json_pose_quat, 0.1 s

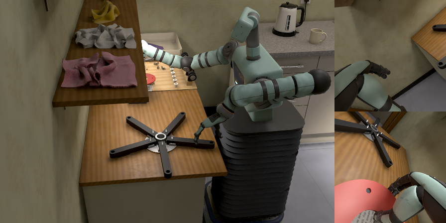R 596 -367 127, 0 -1 -100, 40 92 0, 42, tips 14 11 105, 17 66 105, 4 66 105. L 361 470 311, 0 0 -100, -98 -18 0, 81, tips 13 10 103, 18 -89 104, 3 -90 105. Base. Camera 628 1539 1123, -9 -84 -54, -99 10 0
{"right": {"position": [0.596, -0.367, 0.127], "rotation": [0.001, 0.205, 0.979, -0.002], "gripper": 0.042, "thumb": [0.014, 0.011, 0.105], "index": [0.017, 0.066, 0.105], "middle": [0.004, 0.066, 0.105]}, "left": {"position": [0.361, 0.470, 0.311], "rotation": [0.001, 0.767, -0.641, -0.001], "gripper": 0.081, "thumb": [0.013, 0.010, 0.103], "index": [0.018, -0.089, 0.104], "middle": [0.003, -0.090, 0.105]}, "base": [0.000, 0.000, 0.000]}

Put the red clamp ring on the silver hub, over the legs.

{"right": {"position": [0.596, -0.361, 0.127], "rotation": [0.001, 0.216, 0.976, -0.003], "gripper": 0.027, "thumb": [0.015, 0.040, 0.098], "index": [0.017, 0.047, 0.102], "middle": [0.004, 0.056, 0.103]}, "left": {"position": [0.361, 0.469, 0.311], "rotation": [0.000, 0.767, -0.641, -0.002], "middle": [0.003, -0.089, 0.105]}}
